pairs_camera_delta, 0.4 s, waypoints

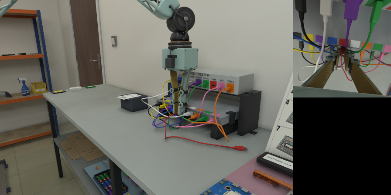R 132 44 824, 2 97 24, 59 18 -79, 15. Camera 343, -4 -97 -25

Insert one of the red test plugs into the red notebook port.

position x=-2 y=+1 z=-1 rotation rx=+0.3 ry=+0.2 rz=-0.9 grip=-15
